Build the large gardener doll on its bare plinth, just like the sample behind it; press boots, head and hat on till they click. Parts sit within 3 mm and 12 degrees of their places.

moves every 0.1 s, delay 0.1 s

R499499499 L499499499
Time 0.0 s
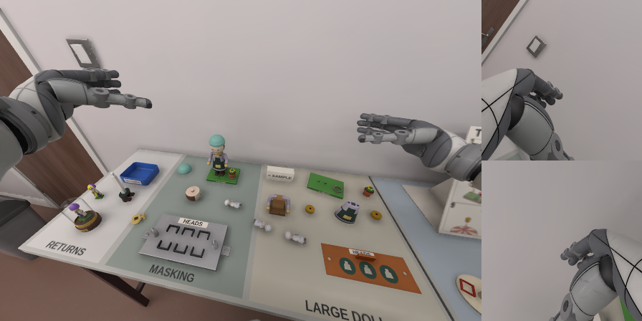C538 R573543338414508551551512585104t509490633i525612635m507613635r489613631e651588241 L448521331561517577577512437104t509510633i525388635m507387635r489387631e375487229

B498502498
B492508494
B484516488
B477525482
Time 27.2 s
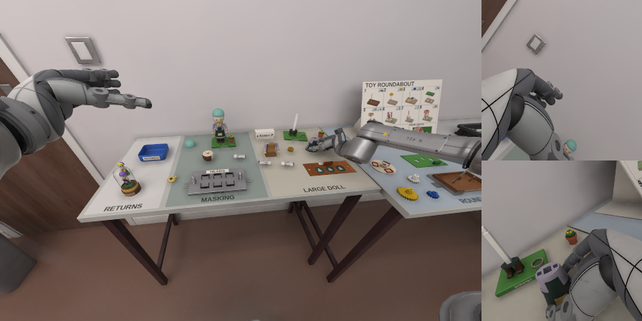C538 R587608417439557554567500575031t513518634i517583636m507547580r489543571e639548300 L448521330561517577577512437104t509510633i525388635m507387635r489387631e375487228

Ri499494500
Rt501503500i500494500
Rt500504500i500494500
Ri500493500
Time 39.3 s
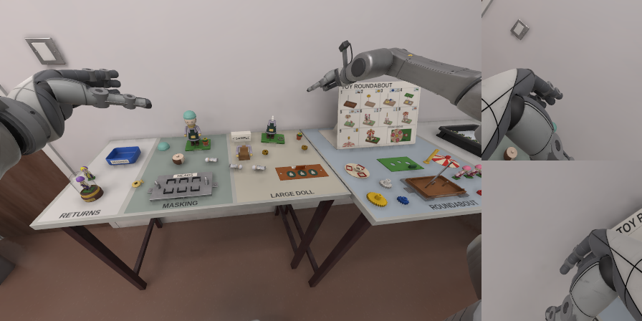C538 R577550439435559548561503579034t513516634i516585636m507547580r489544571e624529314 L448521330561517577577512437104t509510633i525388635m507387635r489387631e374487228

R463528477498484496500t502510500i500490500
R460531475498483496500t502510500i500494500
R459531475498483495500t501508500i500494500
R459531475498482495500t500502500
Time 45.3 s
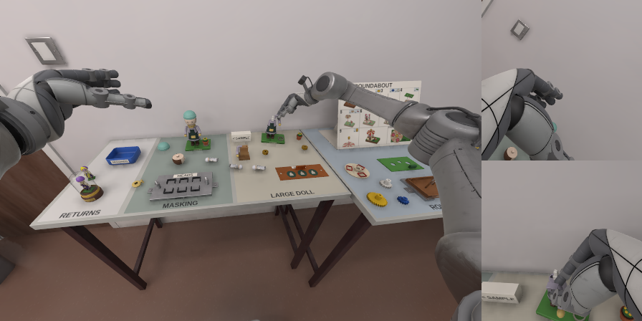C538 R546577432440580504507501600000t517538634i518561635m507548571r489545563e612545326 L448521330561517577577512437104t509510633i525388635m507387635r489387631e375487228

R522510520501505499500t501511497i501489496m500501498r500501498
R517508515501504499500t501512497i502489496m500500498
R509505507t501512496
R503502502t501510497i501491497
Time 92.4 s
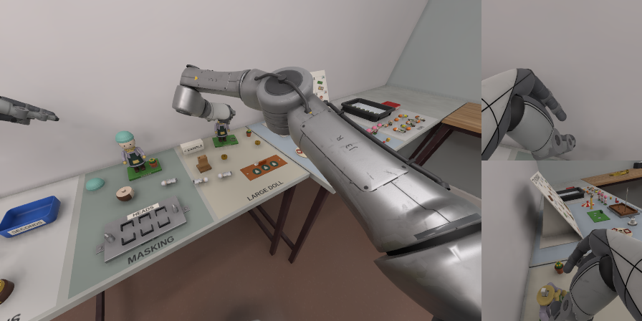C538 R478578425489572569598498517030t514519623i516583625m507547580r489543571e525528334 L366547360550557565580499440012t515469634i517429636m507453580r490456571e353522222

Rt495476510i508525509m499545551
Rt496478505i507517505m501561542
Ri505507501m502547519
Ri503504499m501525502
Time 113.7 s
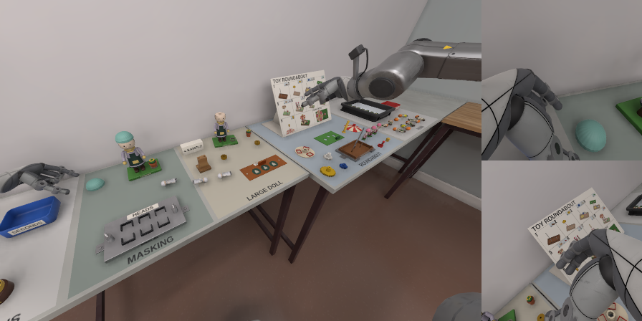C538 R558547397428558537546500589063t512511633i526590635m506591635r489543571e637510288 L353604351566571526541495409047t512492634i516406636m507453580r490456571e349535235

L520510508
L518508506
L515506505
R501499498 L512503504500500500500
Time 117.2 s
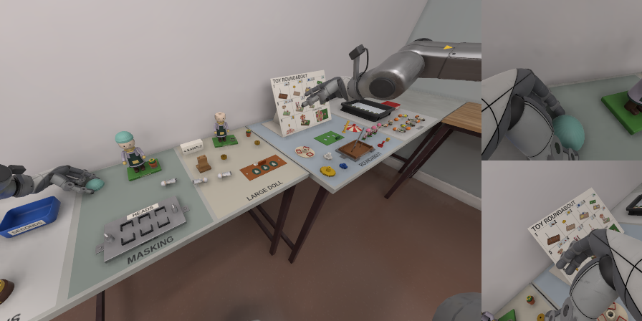C538 R558547397428558537546500589063t512511633i526590635m506591635r489543571e637510287 L364611356566571526541495409035t512488634i517422636m507453580r489456571e349537240

Lt501480498i501518496m500500497r500500497
L500495500t501480498i501518496m500500497r500500497
L500488500t501480497m500500497r500500497
L502479500t501481497m500500497r500500497
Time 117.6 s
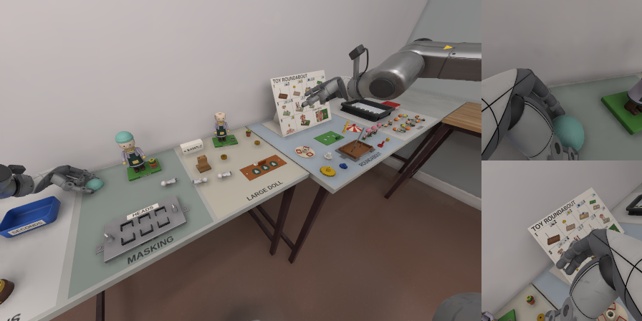C538 R558547397428558537546500589063t512511633i526590635m506591635r489543571e637510287 L364610356566571525541495409033t512487634i516423635m507453575r490456567e349537240

L504473501t501481497m500500497r500499497
L507465503t501481498m500500497r500499497
L509457506500499500500t501481498m500500497r500499497
L512452508t501481498m500500497
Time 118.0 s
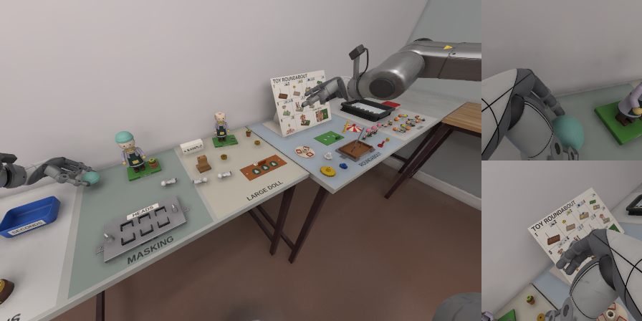C538 R558547397428558537546500589063t512511633i526590635m506591635r489543571e637510287 L366600357566571526541495409033t512487634i516423635m507453572r490455563e349533238

L514448509t501481498m500499497r499499498
L517447511500499499500t501481497r499498499
L519448513t501481497m500499499e504488507
L523451516501499500500t501481497
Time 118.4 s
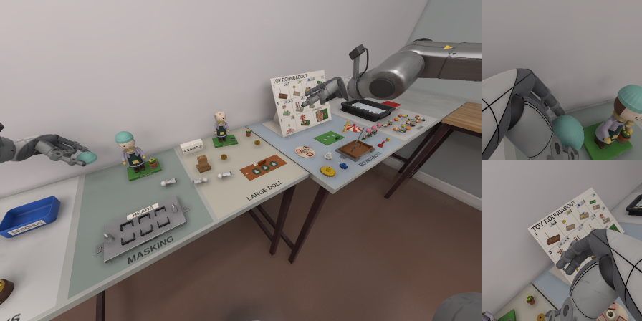C538 R558547397428558537546500589063t512511633i526590635m506591635r489543571e637510287 L371580361566571526542494409033t512487634i516423635m507452568r489454560e350528237

L528455519501499500500t501481498
L533462522500498500500t501481498
L537469526500497500500t501481498
L541478529t500481498
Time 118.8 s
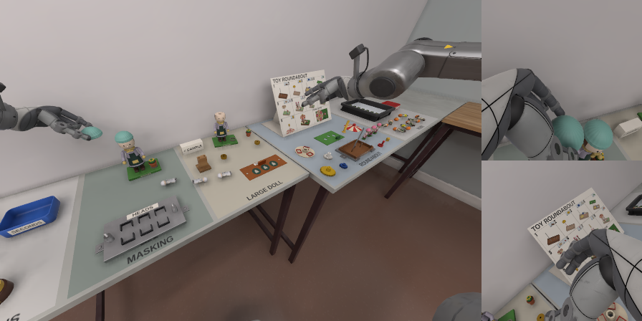C538 R558547397428558537546500589063t512511633i526590635m506591635r489543571e637510287 L381562369565571528544494410033t512487634i516423635m507452568r489453560e352524242

L544486530501498500500t500481498
L545493531501497500500t500481497
L545496531501497499500t500480497
L545498531501497499500t500480497e516502543
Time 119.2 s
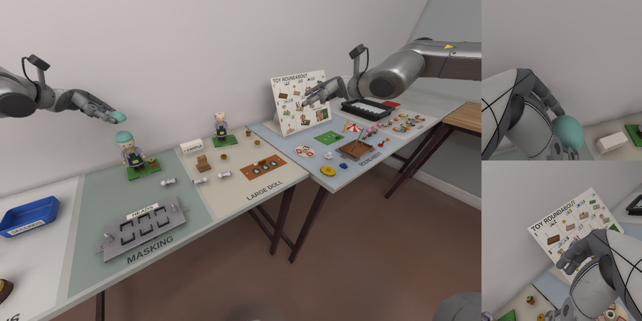C538 R558547397428558537546500589063t512511633i526590635m506591635r489543571e637510287 L398555382564571530547495412033t512487634i516423635m507452568r489453560e355524257

L545499531500497500500t500481498
L545498532501497500500t500481498
L545499532501497500500t500481498
L545499532501497500500t500481497
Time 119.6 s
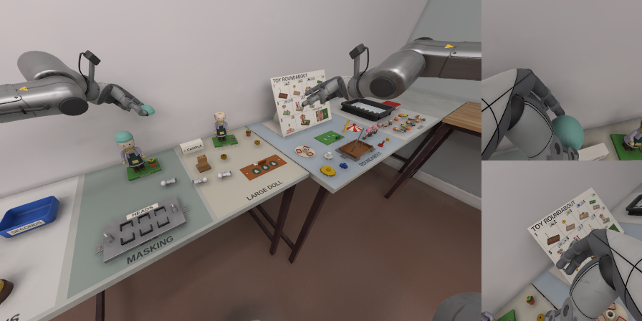C538 R558547397428558537546500589063t512511633i526590635m506591635r489543571e637510287 L417555395563571532550494414033t512487634i516423635m507452568r489453560e362525274

L545499531500497500500t500481497e530504543
L544501531500497500500t500481497e533503541
L544503531501497500500t500481498e536506541
L543507530501497500500t500481498e538510540
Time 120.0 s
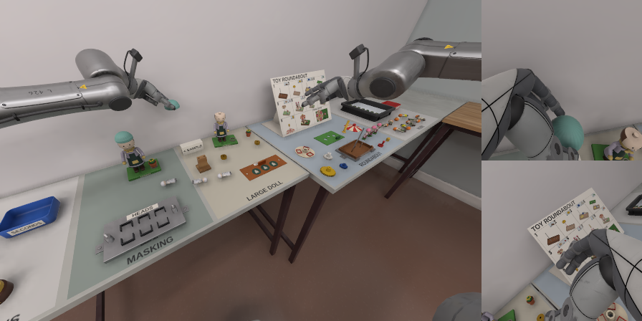C538 R558547396428558537546500589063t512511633i526590635m506591635r489543571e637510287 L435555409562571534554494416033t512487634i516423635m507452568r489453560e373527292

L542511530501497500500t500481498e539512537
L538515527501497500500t500481497e538513533
L532518522501497500500t499481497e533513526
L524518516t499481497e527515521
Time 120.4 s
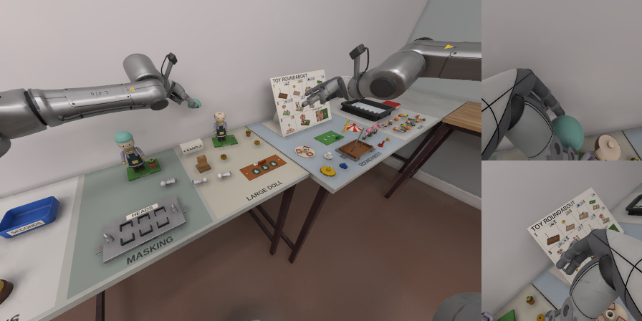C538 R558547396428558537546500589063t512511633i526590635m506591635r489543571e637510287 L452560422560571537557495418033t512487634i516423635m507452568r489453560e388530306

L517516512t499481498e522515517
L510512508500499499500t499481498e515511511
L504505503t499481498
Lt499480497
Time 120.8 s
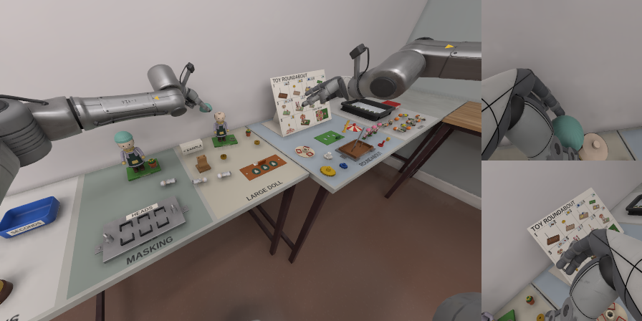C538 R558547396428558537546500589063t512511633i526590635m506591635r489543571e636510286 L460566428560571538558494419033t512487634i516423635m507452568r489453560e396535312

L499499498t499480497
Lt499480497
Lt499481497i503518496
Lt499481497
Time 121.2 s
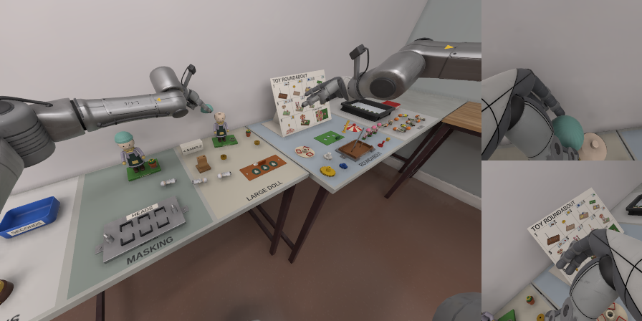C538 R558547396427558537546500589063t512511633i526590635m506591635r489543571e637510287 L461567429560570538558495419033t512487634i516423635m507452568r489453560e397535313

L498499498t499481497
Lt499481498
Lt499481498
Lt499481498
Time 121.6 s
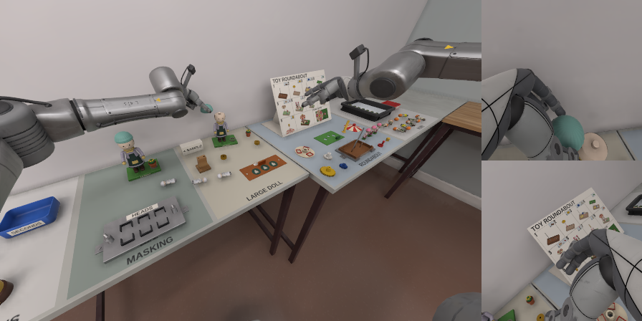C538 R558547396427558537546500589063t512511633i526590635m506591635r489543571e637510287 L461567428560570538558495419033t512487634i517424636m507452568r489453560e396535312

L499499499t499480497
L501499499t499480497
L510499502t499480497
L519499506t499480497
L523500507500499501500t499480497
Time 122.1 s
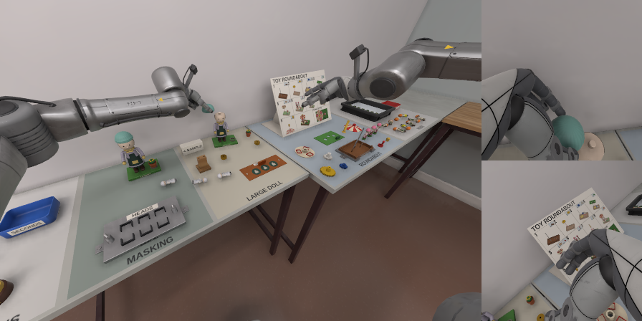C538 R558547396428558537546500589063t512511633i526590635m506591635r489543571e637510287 L463567430560570538558494419033t512487634i517423636m507452568r489453560e398536313

L521501506t499480497
L517502505t499480497
L512502503t499481498
L507503502t499481498
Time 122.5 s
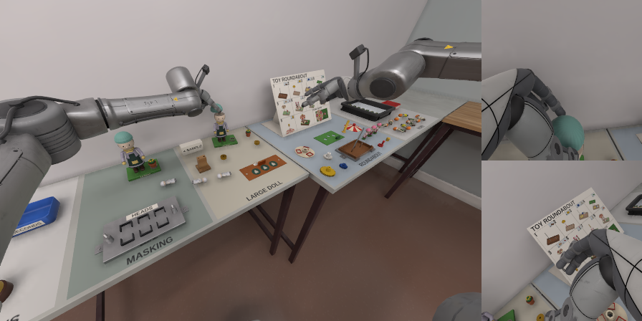C538 R558547396427558537546500589063t512511633i526590635m506591635r489543571e636510286 L471568433559571539559495419033t512487634i517423636m507452568r489453560e405537317

L506504501t499480497i501517496
L503504500t499480497e506502502
L500503499t499480497
L498502498t499480497i502517496
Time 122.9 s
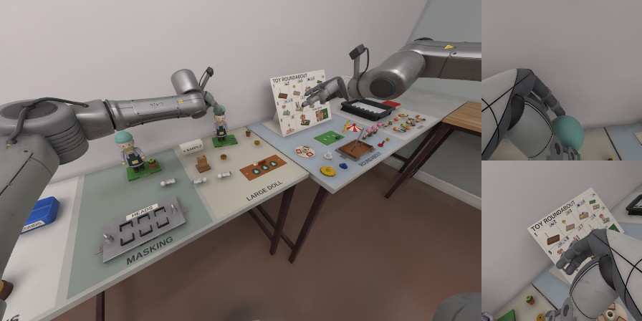C538 R558547396428558537546500589063t512511633i526590635m506591635r489543571e636510286 L474570433559571539559495419033t512487634i516423636m507452568r489453560e408538318

L498503498t499480497
L499502499t499480497
L500502499t499481497
L499502499t499481498
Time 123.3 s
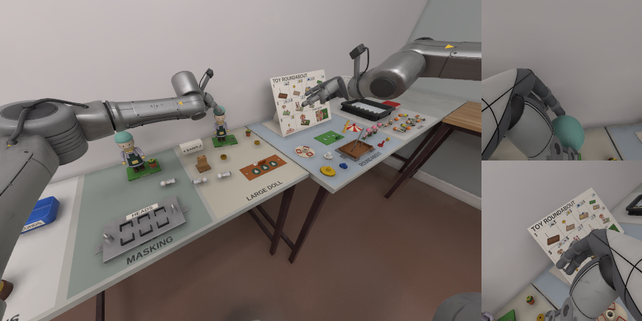C538 R558547396427558537546500589063t512511633i526590635m506591635r489543571e636510287 L474571434559571539559495419033t512487634i516423636m507452568r489453560e408538319

Lt499480497
Lt499480497
Lt499480497
Lt499480497
Lt499480497
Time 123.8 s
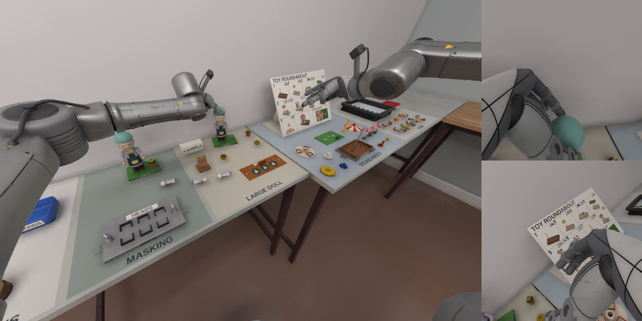C538 R558547396427558537546500589063t512511633i526590635m506591635r489543571e636510287 L474572433559571539559495419033t512487634i516423636m507452568r489453560e408539319

L499500499t499480497
L499501499t499480497
L499503498t499480497
L499503498t499480497
L499504499t499481498
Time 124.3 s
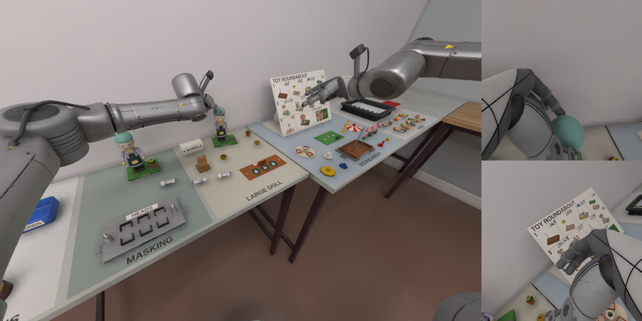C538 R558547396427558537546500589063t512511633i526590635m506591635r489543571e636510287 L474572433559571539559495419033t512487634i516423636m507452568r489453560e408539319

L499506499t499481498
L499507499t499481498
L499508499t499481498
L499509500t499481498
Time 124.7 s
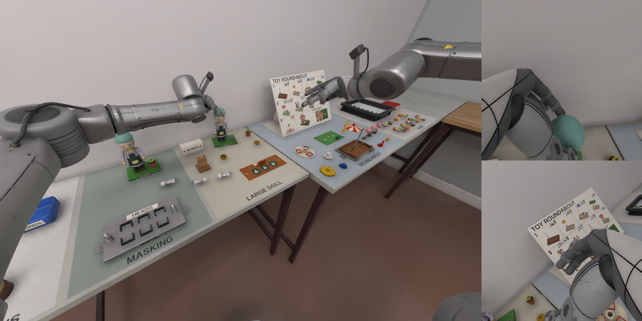C538 R558547396427558537546500589063t512511633i526590635m506591635r489543571e636510287 L474573434559570539559495419034t512488634i517424635m507452568r489453560e408540319

L499511500t499481497
L499511500t499481497
Lt499480497
L499508500t499480498
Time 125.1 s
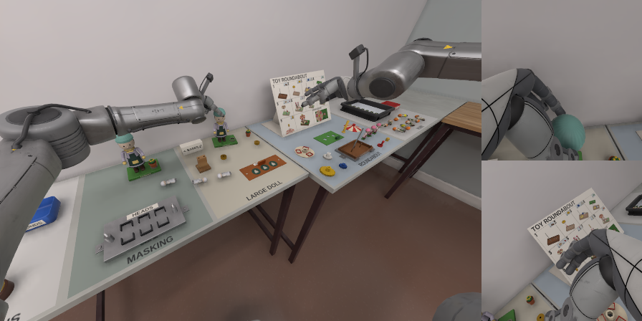C538 R558547397427558537546500589063t512511633i526590635m506591635r489543571e636510288 L473574434560570539559495419034t512488634i517424635m507452568r489453560e408541319

L499504500t499480498
L500500500t499480498
L500498499t499480498i501516496
L499497499t499480498
